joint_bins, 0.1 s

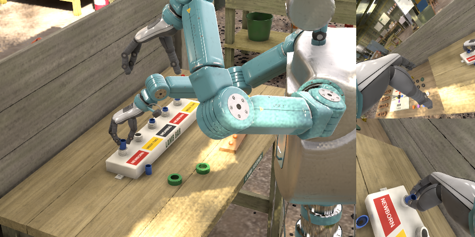R joints 54 12 -41 69 22 -63 23, 653 -110 98, 9 2 -100, 97 20 9, 14, tips 15 33 124, 24 62 126, 6 61 125. L joints 115 45 -54 100 81 -114 49, 458 250 530, 0 0 -100, -100 0 0, 96, tips 15 12 123, 21 -106 124, 4 -106 125. Torso joints 332. Base. Camera 180 1476 1087, 15 -86 -48, -99 -16 -2

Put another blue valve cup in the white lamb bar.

129 127 128 125 130 127 126 1 128 128 128 128 128 128 128 128 128 128 128 128 129 128 128 129 255 128 128 128 128 128 128 128 128 128 128 128 128 128
